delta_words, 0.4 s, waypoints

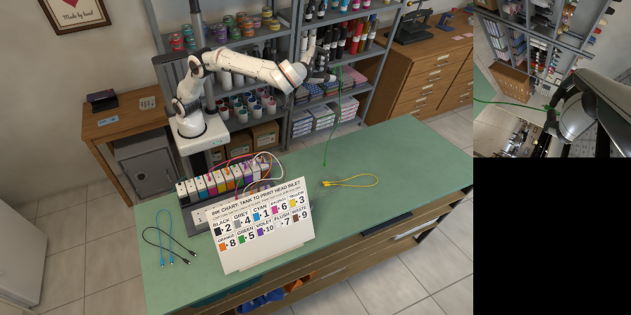R 330 526 903, 94 31 18, -19 1 98, 0, tips 24 52 155, 27 79 157, 9 64 89, -14 62 79, -32 59 72. Base. Camera 1960, -5 73 69, 100 7 0

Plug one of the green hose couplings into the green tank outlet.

R right 0t502512494i502489494m500500500r499500499l501500499
